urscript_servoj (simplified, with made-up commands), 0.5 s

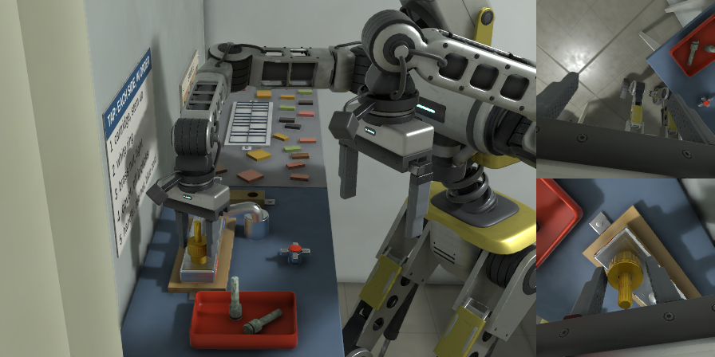R joints 96 23 -101 76 -82 83 -155, 524 -110 75, 0 0 -100, 45 -89 0, 48. L joints 127 43 -104 73 113 -109 30, 477 293 316, 0 0 -100, 0 -100 0, 110. Torso joints 335. Base. Camera 1023 858 728, -50 -75 -43, -83 56 0
right: servoj([1.6814, 0.4034, -1.7687, 1.3186, -1.4340, 1.4510, -2.7114])
right: rq_move(143)
left: servoj([2.2235, 0.7582, -1.8211, 1.2809, 1.9655, -1.9023, 0.5294])
left: rq_move(0)
set_torso([0.335])
set_base([0.000, 0.000, 0.0000])

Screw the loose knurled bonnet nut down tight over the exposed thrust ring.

right: servoj([1.6757, 0.4053, -1.7587, 1.3197, -1.4424, 1.4555, -2.8938])
right: rq_move(236)
set_base([0.000, 0.000, -0.0001])
